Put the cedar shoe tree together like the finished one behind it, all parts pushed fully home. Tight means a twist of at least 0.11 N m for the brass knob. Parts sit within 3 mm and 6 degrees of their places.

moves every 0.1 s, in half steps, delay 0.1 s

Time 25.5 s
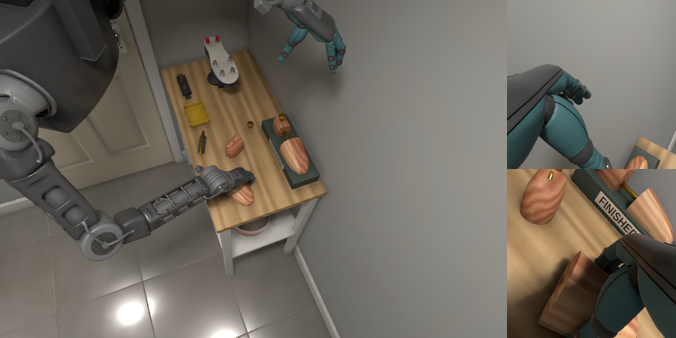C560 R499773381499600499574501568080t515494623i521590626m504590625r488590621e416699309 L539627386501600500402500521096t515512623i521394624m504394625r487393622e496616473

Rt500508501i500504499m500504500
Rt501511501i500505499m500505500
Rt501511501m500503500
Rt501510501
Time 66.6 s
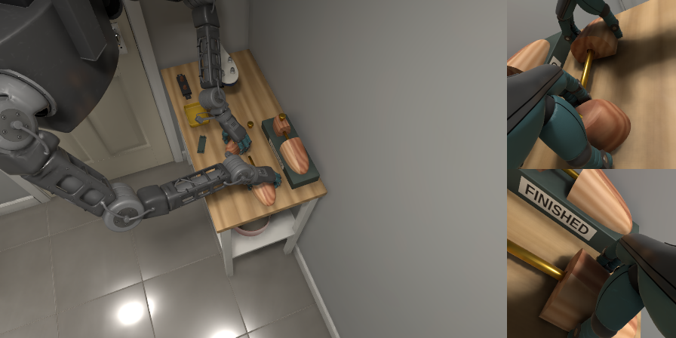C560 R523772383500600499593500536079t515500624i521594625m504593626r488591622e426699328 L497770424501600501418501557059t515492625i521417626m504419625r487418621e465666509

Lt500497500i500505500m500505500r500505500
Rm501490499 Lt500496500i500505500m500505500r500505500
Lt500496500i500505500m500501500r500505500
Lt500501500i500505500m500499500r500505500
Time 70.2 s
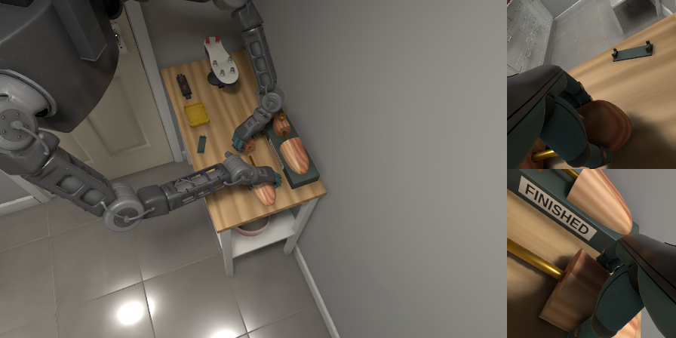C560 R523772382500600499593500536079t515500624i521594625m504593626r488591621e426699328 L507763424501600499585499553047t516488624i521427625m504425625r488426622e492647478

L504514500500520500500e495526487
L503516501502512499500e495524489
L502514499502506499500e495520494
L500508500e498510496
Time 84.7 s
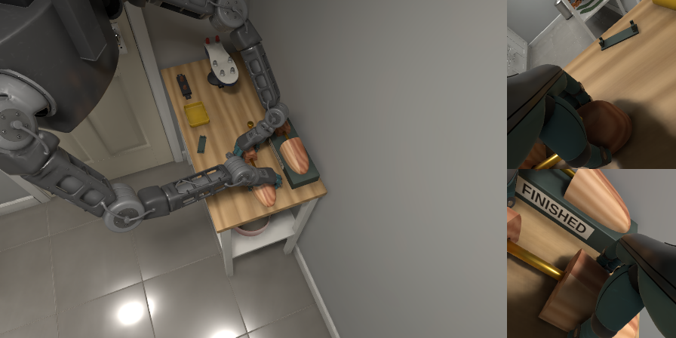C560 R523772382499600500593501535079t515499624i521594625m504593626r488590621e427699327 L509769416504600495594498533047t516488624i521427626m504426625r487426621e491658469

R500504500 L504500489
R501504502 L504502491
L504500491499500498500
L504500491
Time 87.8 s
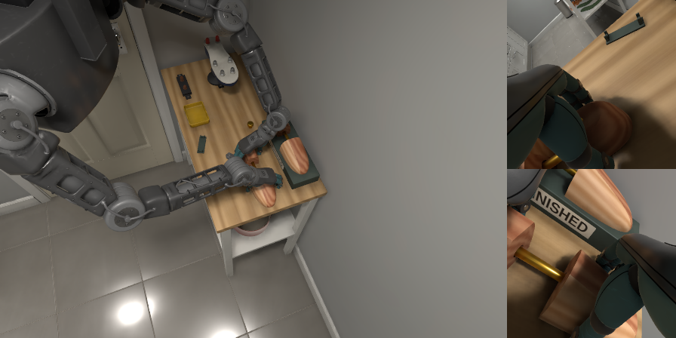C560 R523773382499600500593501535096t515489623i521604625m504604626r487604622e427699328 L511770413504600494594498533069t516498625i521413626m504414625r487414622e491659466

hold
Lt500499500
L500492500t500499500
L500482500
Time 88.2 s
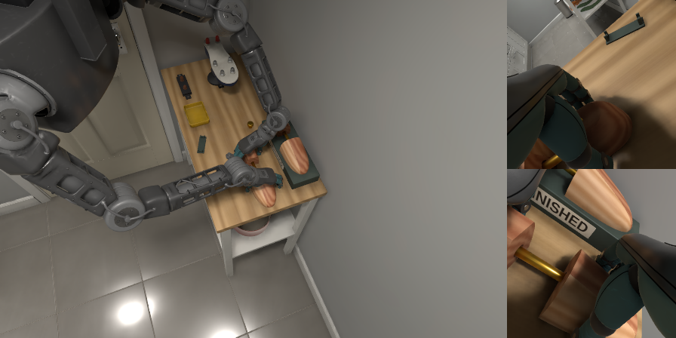C560 R523773382499600500593501535096t515488623i521605624m504605626r487606622e427699328 L511770413504600494594498533069t515495624i521412626m504412625r487411621e491659466

R499494503 L501468502
R498486505505500502500 L500456504
R495484516513500504500 L502450526501500502500
R488486526520500508500 L502454553504498503500
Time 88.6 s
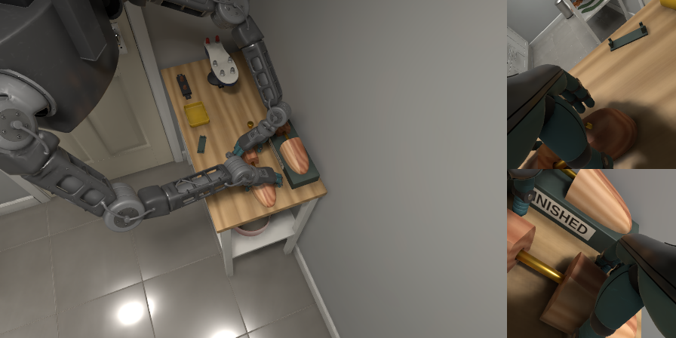C560 R523771383499600502593501535096t515488623i521605624m504605626r487606622e427699327 L511763413505600494594498533068t515495624i521412626m504412625r487411621e492654470

R484490544530500511500 L503468581504498503500
R481494552539500514500 L504486597504498503500
R480500557542500517500 L503498599504496504500
R476502559543500519500 L503502595504496504500
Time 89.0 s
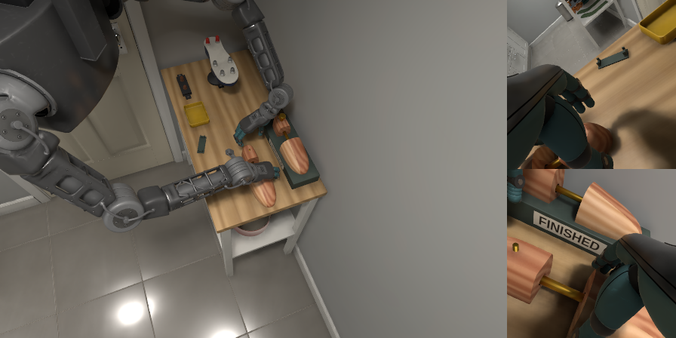C560 R520769392491597523593500536096t515488623i521605624m504605626r487606622e426699328 L512756429503600496594498534068t515495624i521412626m504412625r487411621e491647483

R481502555539500516500 L504508583504498503500e480506541
R484502548536500513500 L502516571503498501500e482512531
R486502539530500510500 L500524549503498501500e489516514
R489502530522500509500 L502530530
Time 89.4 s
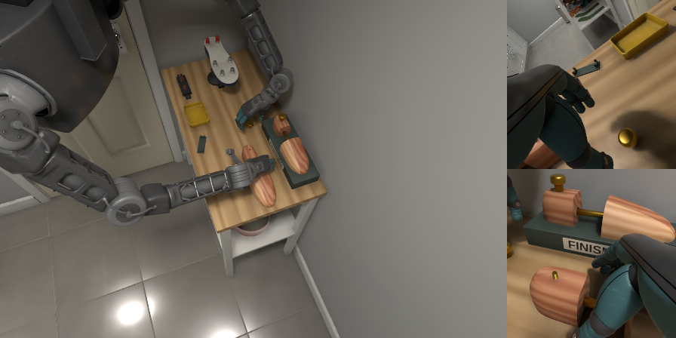C560 R515769405480584551593501536096t515488623i521605624m504605626r487606622e428699332 L512758448501600499593499536068t515495624i521412626m504412625r487411621e487647492

R490502521517500507500 L502528513
R494500514511500504500e505496506 L502520504
R497502508505500502500e504496500 L500512500
Re502498499
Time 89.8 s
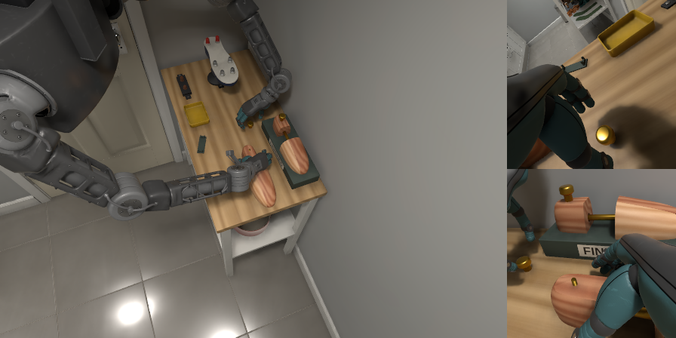C560 R513769411476575562593500536096t515488623i521605624m504605626r487606622e428699335 L512763452501600500593499536068t515495624i521412626m504412625r487411621e486651491

hold
hold
hold
Lt500501500i499498500m500503500
Lt500506500i498493500m500520493r500512498
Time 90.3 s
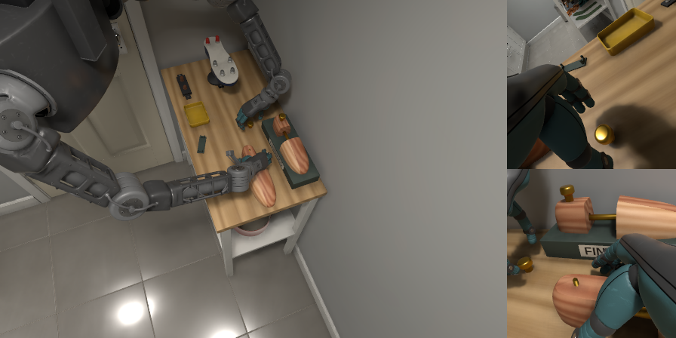C560 R513769411476575562593500536096t515488623i521605624m504605626r487606622e428699335 L512764452501600500593499536068t515495624i521412626m504412625r487411621e486652491

Lt500512500i496487500m501536476r501536484
Lt500515499i495487499m502536460r502546460
Lt500511498i496491498m502522460r503532454
Lr502512467
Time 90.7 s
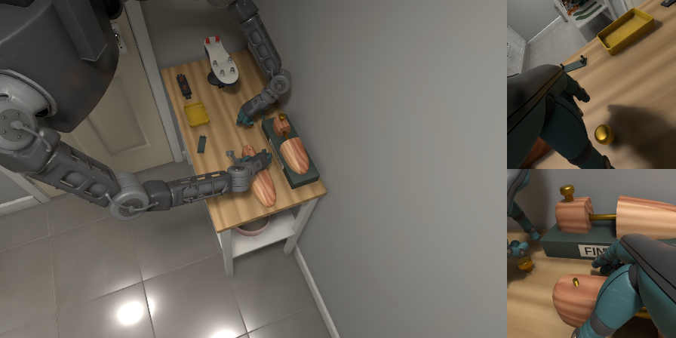C560 R513769411476575562593500536096t515488623i521605624m504605626r487606622e428699335 L512764452501600500593499536069t515509624i516397625m505452591r489456592e486652491

hold
Lm500500497r500500494
Lr500499496
Lm500500499
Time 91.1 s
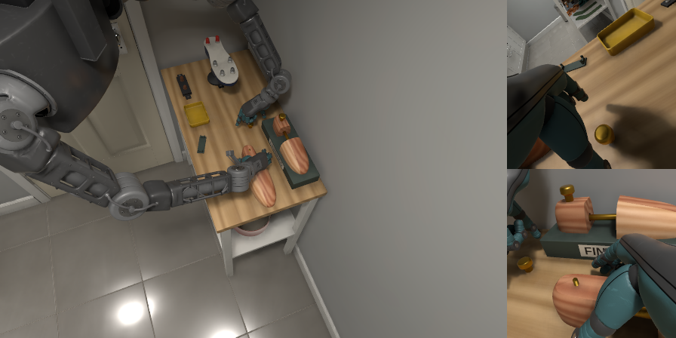C560 R513769411476575562593500536096t515488623i521605624m504605626r487606622e428699335 L512764452501600500593499536071t515512623i515396624m506456575r490461568e486652491

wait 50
Rt500502501i500499501r500499500 Lt500498501i500501501
R500498500t500510501i500495501m500496499r500495500 L500506500t500483501i500512501
R498498501t500509501i500497501 L500514500t500483501
Rt500506501i500494501m500496500r500496500 L500522500i500513500
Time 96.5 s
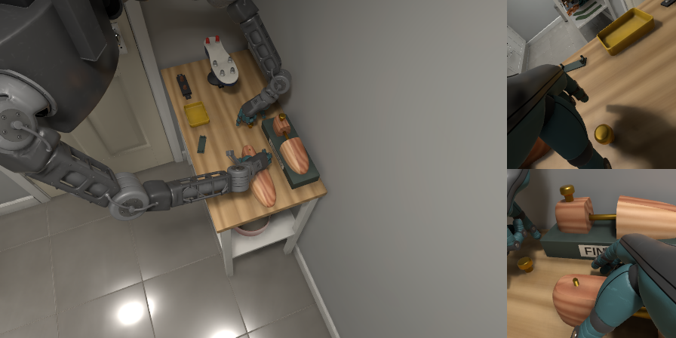C560 R513769411476575562593500536096t515491624i521603625m504604626r487604622e428699335 L512765452501600500593499537064t515507624i515400625m506456574r490460566e486652491

Ri500495500m500494500r500495500 L498524501t500488500i500512500
L500518500t500487500i500513500
Rt500499499i500497499m500495500r500495500 L500512500t500493500i500506500
Rt500500499i500496500m500495500r500495500 L500506500t500496500i500505500
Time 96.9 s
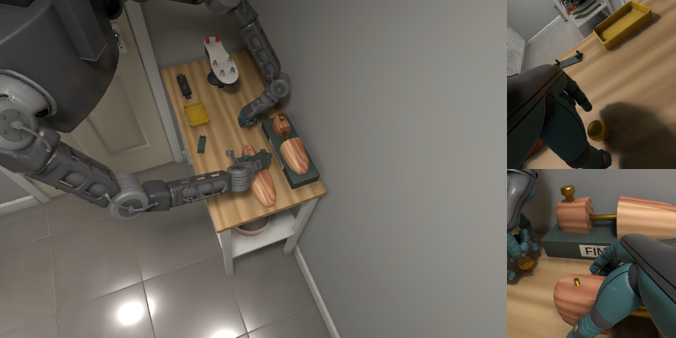C560 R512769411476575562593500536084t515498626i521596626m504597625r487597622e428699335 L512769452501600500593499537036t515488624i515418625m506456574r490460566e486655488

Rt500502499i500495500m500495500r500495500 Lt500498500i500503500
Rt500504500i500495500m500495500r500495500 Lt500497500i500503500
Rt500504500i500495500m500495500r500495500 Lt501496500i501506500r500500499
Rt500505500i500495500m500495500r500495500 Lt500499500i500501500
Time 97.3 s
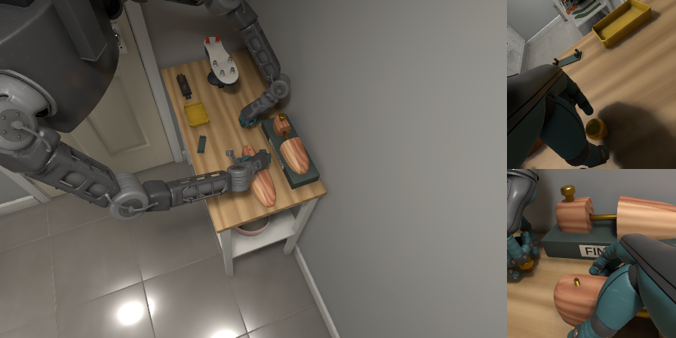C560 R512769411476575562593500536076t515499624i521590625m504591625r487591622e428699335 L512770452501600500593499537029t515484624i515423625m506456574r490460566e486656488

Ri500495500m500495500r500495500 Lr499500500
Rt500504500i500495500m500495500r500495500 Lr500500501
Rt500504500i500495500m500495500r500495500
Rt500504500i500495500m500495500r500495500
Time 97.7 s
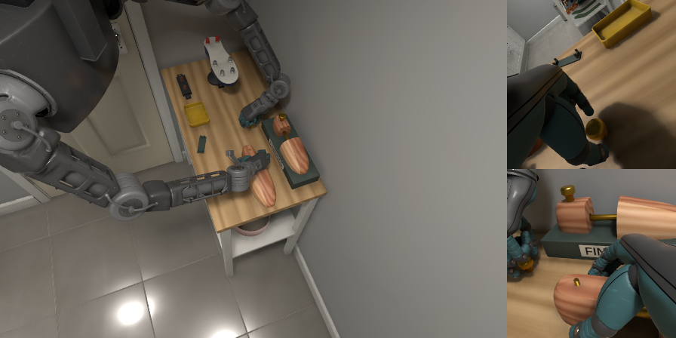C560 R512769411476575562593500536065t515505624i521584625m504585625r488585622e428699335 L512770452501600500593499536027t515483624i515424625m506456574r490460566e486656488

Rt500504500i500495500m500495500r500495500
Rt500504500i500495500m500495500r500495500 Lt500495500i500505500
Rt500505500i500495500m500495500r500495500
Rt500505500i500495500m500495500r500495500 Lt500495500i500505500
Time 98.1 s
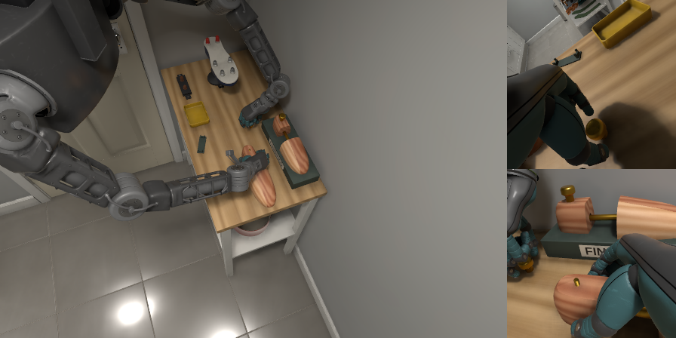C560 R512769411476575562593500536054t515509625i521578625m504578625r488578622e428699335 L512770452501600500593499536026t515482624i515425625m506456574r490460566e486656488

Rt499500500i500495500m500495500r500495500 Lt500496500i500505500
Ri500495500m500501500r500500499 Lt500496500i500505500
Rt500506500i500498500m500499500r500499500 Lt500496500i500505500
Rt501516499i500496499m500497499r500499500 Lt500496500i500505500
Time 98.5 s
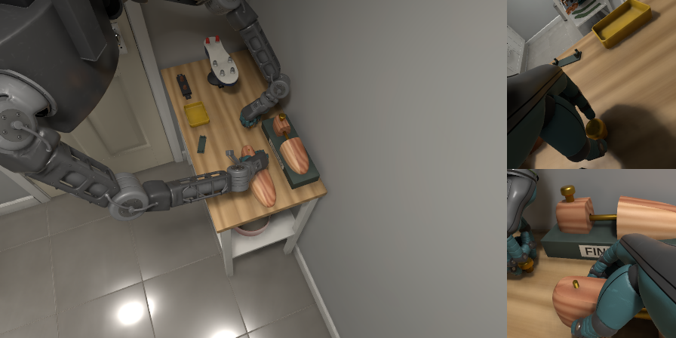C560 R512769411476575562593500536049t515509625i521572626m504575625r487574622e428699335 L512770452501600500593499537017t515476624i515431625m506456574r490460566e486656488

Rt502523497i500491498m500494499r500498500 Lt500496500i500505500
Rt501523496i500489497m500494498r500496499 Lt500496500i500505500
Rt501524496i500487497m500491498 Lt500498499i500503499r500500499
Lt501493498i501507497m500500498r500500498
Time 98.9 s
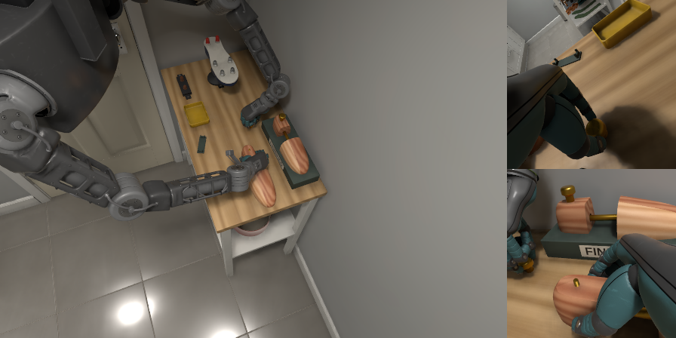C560 R512769411476575562593500536046t516513625i521573625m504575625r487575622e428699335 L512770452501600500593499536012t515473625i515435626m506456574r490460566e486656488

Lt501489497i502511496m500500497r500500497
Rt500524496 Lm500500497r500500497
Lt501489497m500500497r500500497
L500498500m500500497r500500497
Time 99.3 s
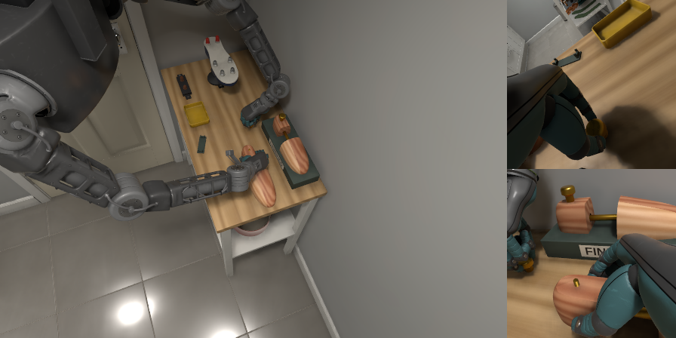C560 R512769411476575562593500536046t516513625i521573625m504574625r487574621e428699335 L512770452501600500593499537011t515472624i516437625m506456571r490460563e486656488

L500492500m500500497r500500497
L501484497m500500497r500500497
L500474487500504500500
L498466474500508500500m500500497r500499497
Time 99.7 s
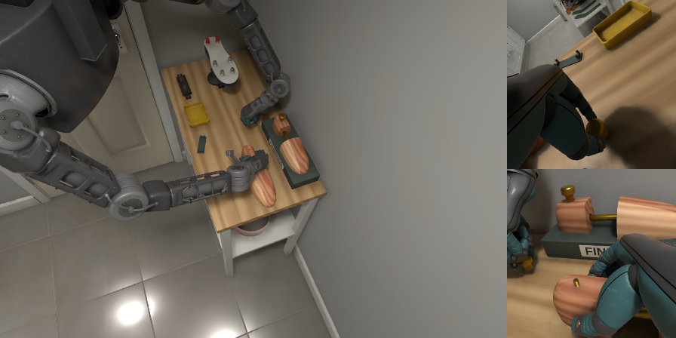C560 R512769411476575562593500536046t516513625i521572625m504574625r487574621e428699335 L512768452501600500593499536010t515472624i516437625m506456568r490460560e486655489

L498462456500512500500
L500460442500514500500m500500497
L500460424500518500500m500499498r499499499
L498462416501522502500
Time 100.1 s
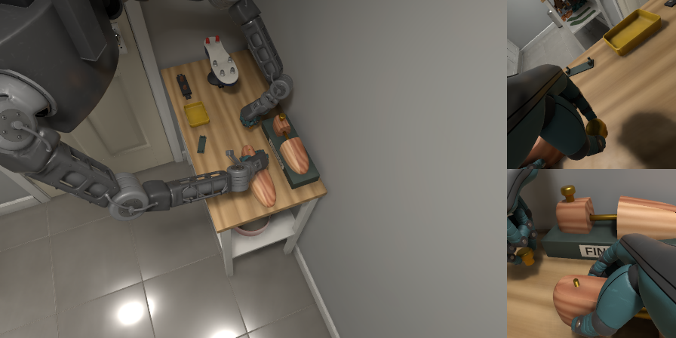C560 R512769411476575562593500536046t516513625i521572625m504574625r487574621e428699335 L512760443501600500596499529011t515472624i516437625m506456564r490459557e488650487

Rt499524496 L497464419501522502500
L498468425500520500500m500500499r500499499
L498474434500516500500
L498480443500514500500e512490453
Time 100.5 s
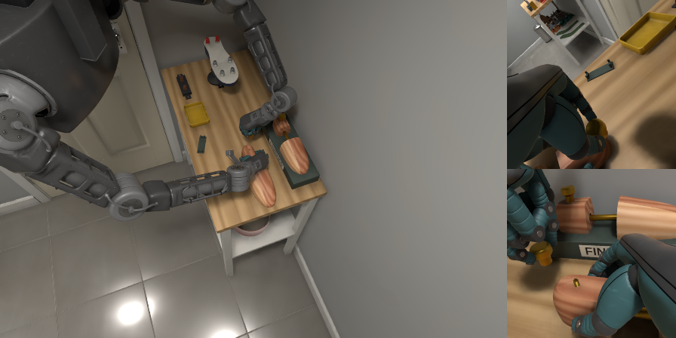C560 R512769411476575562593500536046t516513625i521572625m504574625r487574621e428699335 L511752426501600500599499513011t515472624i516437625m506455563r489458556e493647477

L499488453500512500500
L500496464500510500500
L498506479500506500500
L499510489
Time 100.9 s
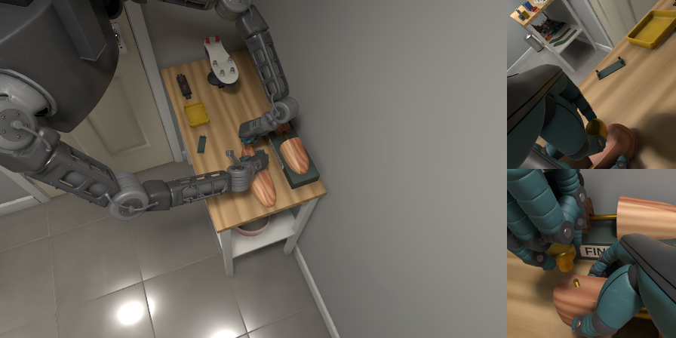C560 R512769411476575562593500536046t516513625i521572625m504574625r487574621e428699335 L511749415501600500600499504011t515472624i516437625m506455562r490457555e495646468

hold
hold
hold
hold
L500502500
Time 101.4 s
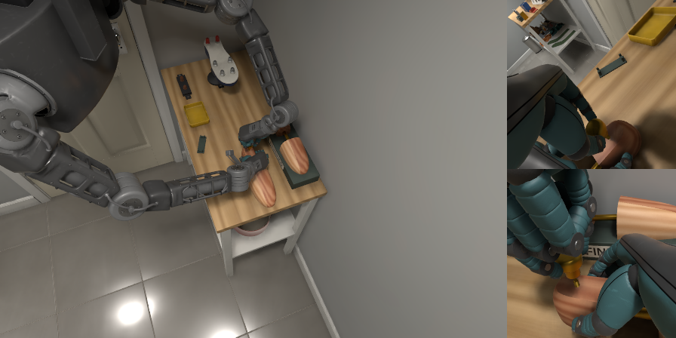C560 R512769411476575562593500536046t516513625i521572625m504574625r487574621e428699335 L511751414501600500600499503011t515472624i516437625m506455562r490457555e495648466

L500504500
L499508498
L499508498
L499508498
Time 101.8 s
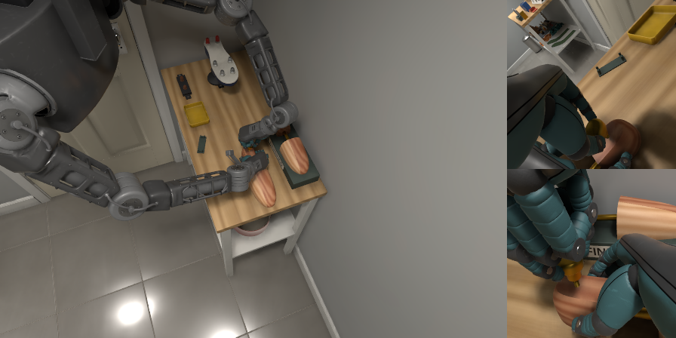C560 R512769411476575562593500536046t516513625i521572625m504574625r487574621e428699335 L511752413501600500600499503011t515472624i516437625m506455562r490457555e495648465

L500510500
L500510500
L500508500
L500506500
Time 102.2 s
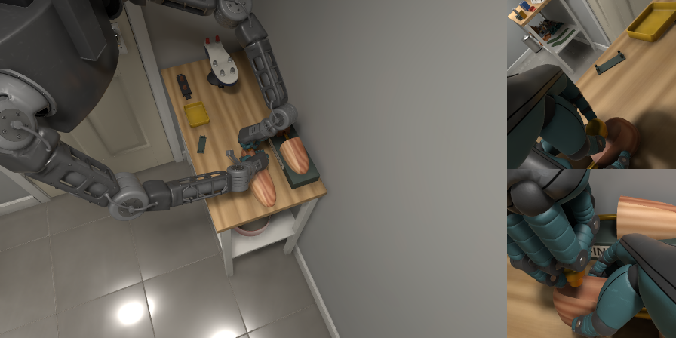C560 R512769411476575562593500536046t516513625i521572625m504574625r487574621e428699335 L511754413501600500600499503011t515472624i516437625m506455562r490457555e494650464

L500506500
hold
hold
hold
hold
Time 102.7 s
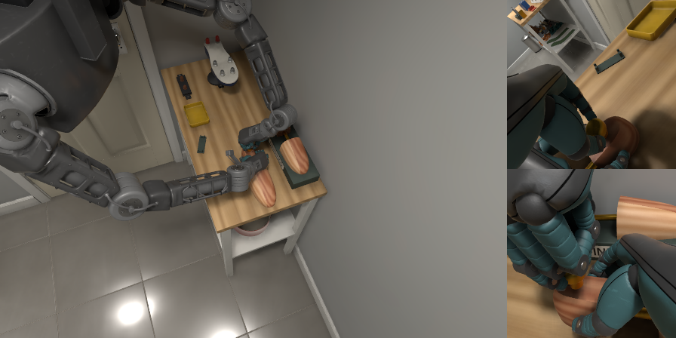C560 R512769411476575562593500536046t515512625i521572625m504574625r487575621e428699335 L511755413501600500600499503011t515472624i516436625m506455562r490457555e494650464

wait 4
Lt501495499i501505499m500500501r500500501
Lt500504500i500496500m500500502r500501502
Lt500505500i500495500m500500503
Li499496500r500501502
Lt501502500m500500502r500500502
Li499500500m500501502r500500502
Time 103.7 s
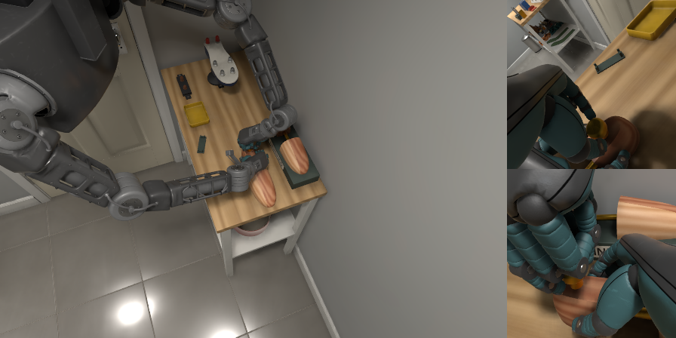C560 R512769411476575562593500536046t515513625i521572625m504574625r487575621e428699335 L511755413501600500600499503018t516476624i516432625m506455566r490458558e494650464

Lt501499500i499502500r500500502
Lt501494499i500506499m500500502
Lt501488498i501511498
Lt501486497i502514497
Lt498488498r500500501
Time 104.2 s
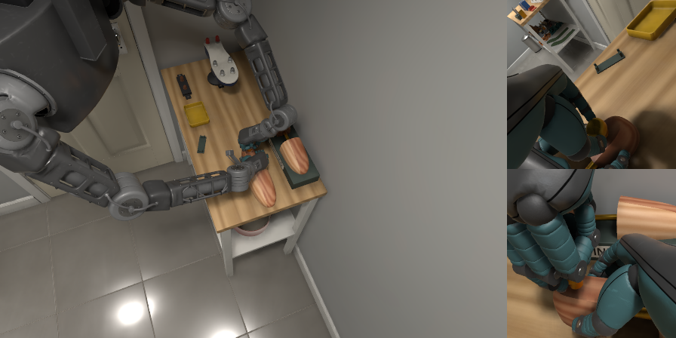C560 R512769411476575562593500536046t515512625i521572625m504574625r487575621e428699335 L511755413501600500600499503011t517472623i515436625m506456568r490458560e494650464

Lt497489498i503512497m500500501
Lt496488497
Lt496487497i504513496
Lt496486497i504513496
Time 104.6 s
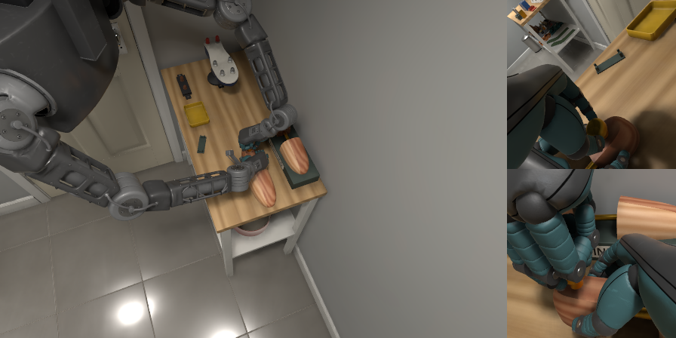C560 R512769411476575562593500536046t515512625i521572625m504574625r487575621e428699335 L511755413501600500600499503010t514471624i517436625m506456569r490458561e494650464

Lt497486497i505514496
Lt498485497i503515496
Lt499485498i501515496
hold
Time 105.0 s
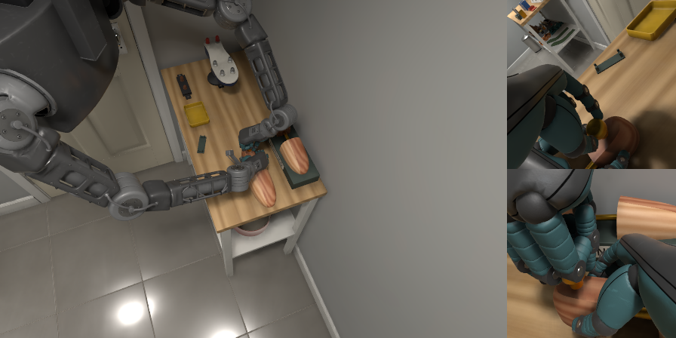C560 R512769411476575562593500536046t515512625i521572625m504574625r487574621e428699335 L511755413501600500600499503005t506468624i526440625m506456569r490458561e494650464

Lt496498500i502502500
Lt496502500i504499500
Lt496503500i504498500
Lt501505500i499495499
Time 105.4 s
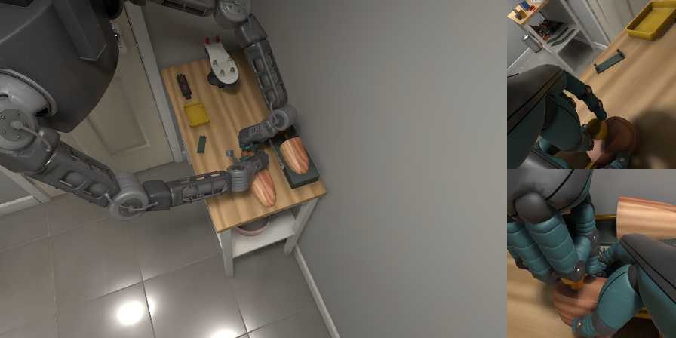C560 R512769411476575562593500536046t515512625i521572625m504574625r487575621e428699335 L511755413501600500600499503003t500466624i531441625m506456569r490458561e494650464

Lt508508500i492493500
Lt514508500i486493500
Lt515506500i486495500
Lt510499499i492501499
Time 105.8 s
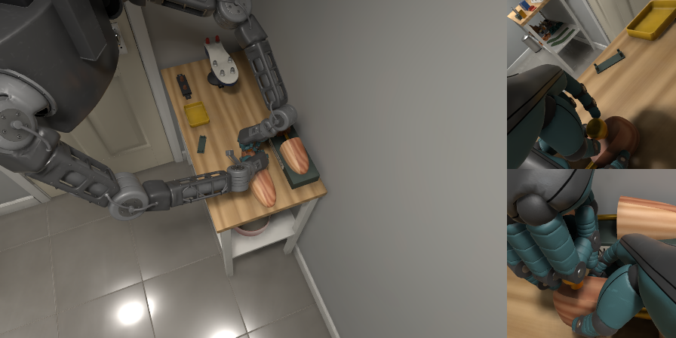C560 R512769411476575562593500536046t515512625i521572625m504574625r487575621e428699335 L511755413501600500600499503015t510475624i521433625m506456569r490458561e494651464

Lt505492499i498508499
Lt501487498i501514498
Lt498488498i502513498
Lt497488498i502512497
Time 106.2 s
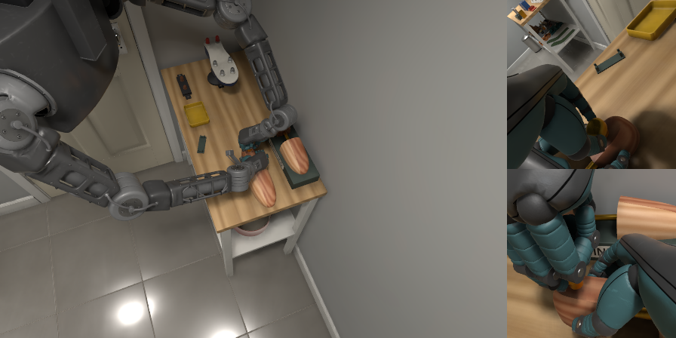C560 R512769411476575562593500536046t515512625i521572625m504574625r487575621e428699335 L511755413501600500600499503011t517472624i515436625m506456569r490458561e494650464

Lt497488497i503512496
Lt497488497i504512496
Lt496487497i504513496
Lt496486497i504513496
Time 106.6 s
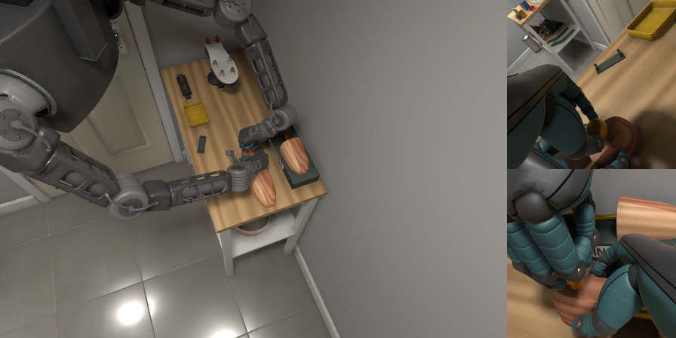C560 R512769411476575562593500536046t515512625i521572625m504574625r487574621e428699335 L511755413501600500600499503010t513471624i519437625m506456569r490458561e494650464

Lt497485497i503514496
Lt499485498i502514496
Lt501485498i500514496
Lt497497500i503503500
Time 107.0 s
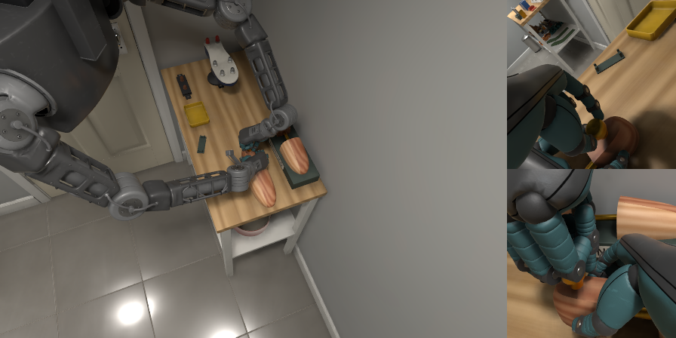C560 R512769411476575562593500536046t515512625i521572625m504574625r487574621e428699335 L511755413501600500600499503003t504467624i527441625m506456569r490458561e494650464

Lt496501500i503500500
Lt495503500i503498500
Lt499504500i501496500
Lt505507500i495493500
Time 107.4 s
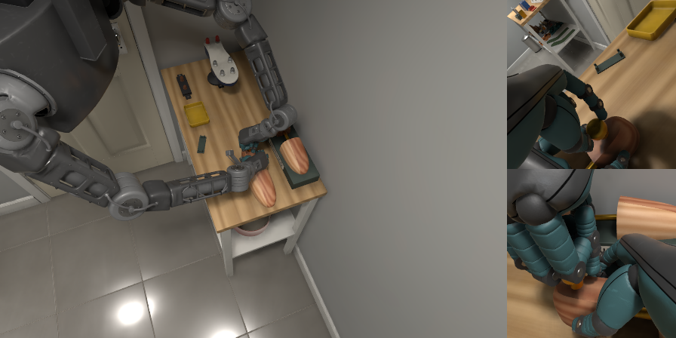C560 R512769411476575562593500536046t515512625i521572625m504574625r487575621e428699335 L511755413501600500600499503004t499467624i532440625m506456569r490458561e494650464

Lt512508500i488492500
Lt515507500i485494500
Lt512502500i489499500
Lt506495499i495506499
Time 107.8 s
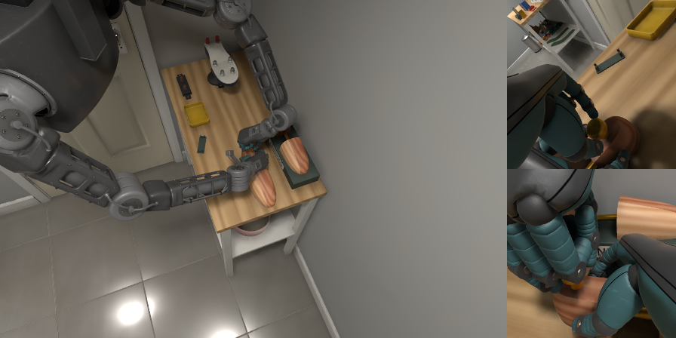C560 R512769411476575562593500536046t515512625i521572625m504574625r487575621e428699335 L511755413501600500600499503017t513476624i518432625m506456569r490458561e494651464

Lt502488498i500512498
Lt501486497i502514497
Lt498488498
Rt499524495i498488497m501492498r501496499 Lt497489497i503512496
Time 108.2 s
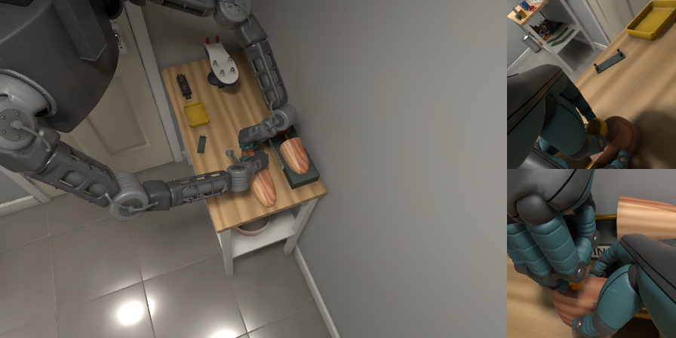C560 R512769411476575562593500536046t515512625i521572625m504574625r487575621e428699335 L511755413501600500600499503010t517471624i515436625m506456569r490458561e494650464

Lt497488497i504512496
Lt496487497i504513496
Lt496486497i504513496
Lt497485497i504514496
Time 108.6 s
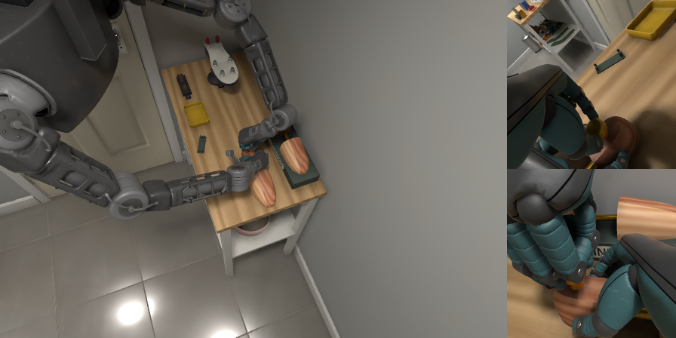C560 R512769411476575562593500536046t515512624i519572625m504574625r488574621e428699335 L511755413501600500600499503009t511471624i520437625m506456569r490458561e494650464

Lt499485497i503514496
Lt500485498i500514496
Lt502486498i498514496
Lt497499500i503502500
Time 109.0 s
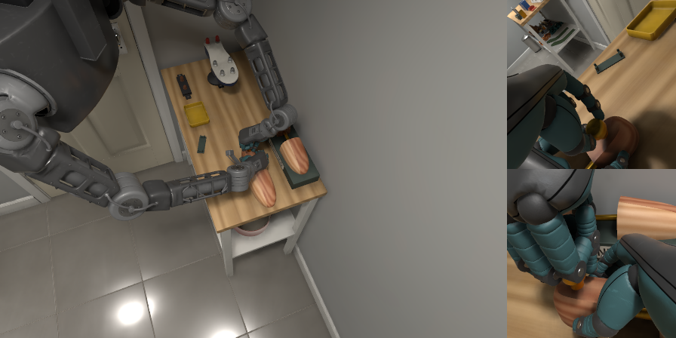C560 R512769411476575562593500536046t515512624i519572625m504574625r488574621e428699335 L511755413501600500600499503002t503466624i527441625m506456569r490458561e494650464

Lt496502500i505499500
Lt497504501i503497500
L500502500t502506500i498494500
Lt510508500i491492500
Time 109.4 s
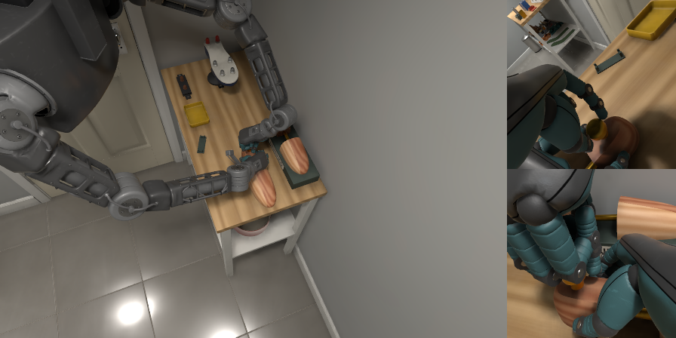C560 R512769411476575562593500536046t515512624i519572625m504574625r488574621e428699335 L511755413501600500600499503005t499468624i532440625m506456569r490458561e494650464

Lt515508500i485493500
Lt514504500i487497500
Lt508498499i493503499
Lt503490498i498510498
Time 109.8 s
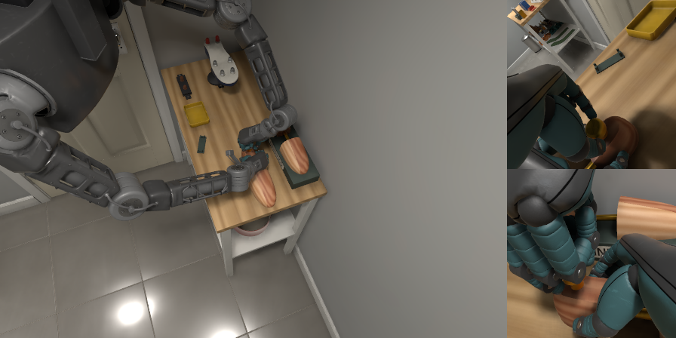C560 R512769411476575562593500536046t515512624i519572625m504574625r488574621e428699335 L511755413501600500600499503016t515475624i516432625m506456569r490458561e494651464

Lt501486497i501514497
Lt498488498i502513497
hold
Rt501524496i501489498 Lt497488497i504512496
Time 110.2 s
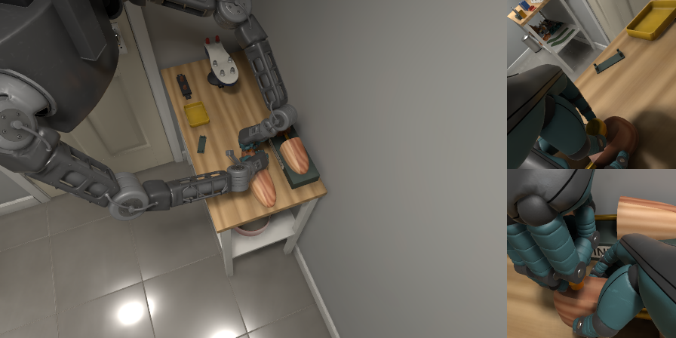C560 R512769411476575562593500536046t515512624i519572625m504574625r488574621e428699335 L511755413501600500600499503010t516471624i515436625m506456569r490458561e494651464

Lt496487497i504513496
Lt496487497i504513496
Lt497486497i504514496
Lt498485497i503514496
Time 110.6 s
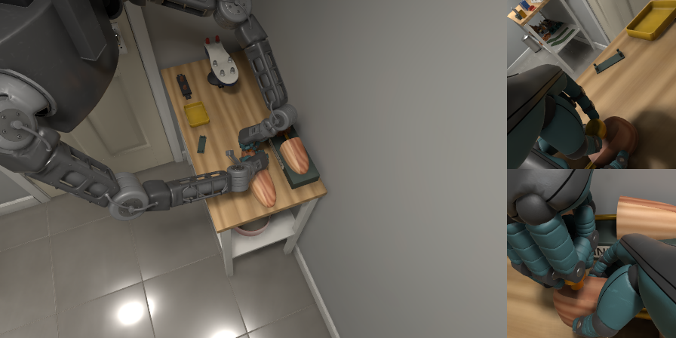C560 R512769411476575562593500536046t515512624i521572625m504574625r488574621e428699335 L511755414501600500600499503009t510470624i521437625m506456569r490458561e494651464

Lt499485498i501515496
Lt501485498i499514496
Lt497498500i503503500
Lt495501500i504500500
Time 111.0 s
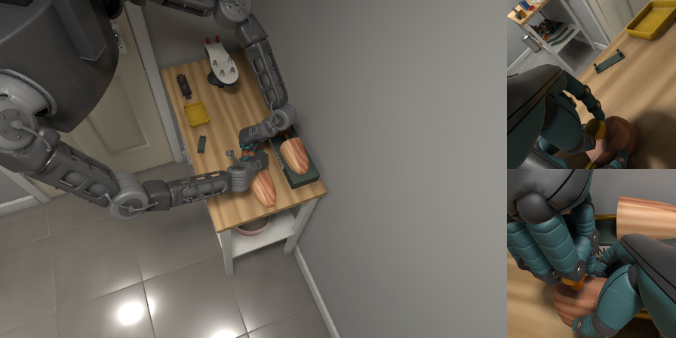C560 R512769411476575562593500536046t515512624i521572625m504574625r488574621e428699335 L511755414501600500600499503002t503466624i528442625m506456569r490458561e494650464

Lt495502500i504498500
Lt499504500i500496500
Lt507507500i493493500
Lt514508500i487492500
